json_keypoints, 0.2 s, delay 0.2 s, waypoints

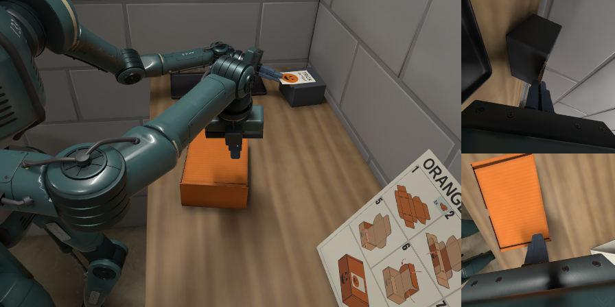R 500 105 148, 4 22 -98, 99 10 7, 0. L 581 574 80, 96 -21 -18, 21 11 97, 3. Base. Camera 552 -491 660, -8 75 -65, 99 14 4
{"right": {"points": [495.0, 78.9, 265.3, 490.4, 103.8, 147.6, 510.2, 105.7, 148.9]}, "left": {"points": [466.1, 599.1, 102.2, 583.8, 575.1, 91.4, 579.0, 572.5, 69.3]}, "base": [0.0, 0.0, 0.000]}

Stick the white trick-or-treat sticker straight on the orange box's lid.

{"right": {"points": [495.3, 79.2, 265.0, 490.6, 104.0, 147.3, 510.5, 106.0, 148.6]}, "left": {"points": [464.9, 598.0, 99.4, 582.4, 575.4, 86.1, 578.1, 573.0, 66.8]}, "base": [0.2, 0.5, -0.001]}
